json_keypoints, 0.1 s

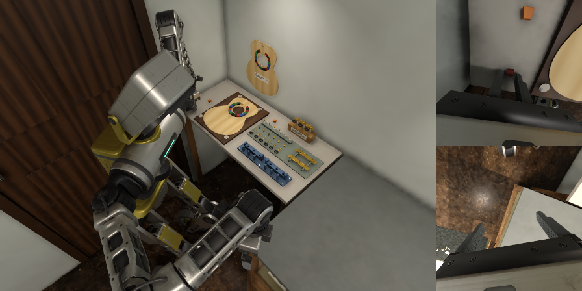R 428 -183 221, 0 0 -100, 0 100 0, 110. L -60 510 12, 0 0 -100, 84 -55 0, 25. Base. Camera 476 -446 950, -26 60 -76, 95 31 -8
{"right": {"points": [428.4, -182.5, 341.2, 428.3, -247.5, 221.2, 428.4, -117.5, 221.2]}, "left": {"points": [-59.9, 510.8, 132.2, -41.5, 498.1, 12.2, -79.0, 522.8, 12.3]}, "base": [0.0, 0.0, 0.000]}

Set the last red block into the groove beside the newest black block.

{"right": {"points": [428.4, -182.7, 341.1, 428.3, -247.7, 221.1, 428.4, -117.7, 221.1]}, "left": {"points": [-59.9, 510.7, 127.2, -41.5, 498.1, 7.2, -79.0, 522.7, 7.3]}}
